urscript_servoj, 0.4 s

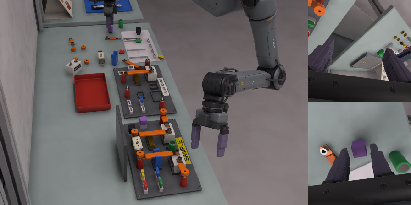R joints 48 85 -121 62 -18 23 -58, 149 -753 56, 0 0 -100, -60 -80 0, 41. L joints -19 15 20 126 17 -89 -16, 363 505 237, 31 41 -86, -26 90 34, 94. Torso joints 628. Base. Camera 970 1166 1098, -41 -68 -61, -87 49 5
servoj([0.8416, 1.4833, -2.1147, 1.0889, -0.3216, 0.4021, -1.0058]) # right
rq_move(144) # right
servoj([-0.3230, 0.2627, 0.3517, 2.2012, 0.2972, -1.5497, -0.2843]) # left
rq_move(0) # left
set_torso([0.628])
set_base([0.000, 0.000, 0.0000])

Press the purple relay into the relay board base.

servoj([0.7460, 1.3936, -2.1284, 0.9982, -0.2104, 0.4314, -0.9263]) # right
set_base([0.000, 0.000, -0.0002])
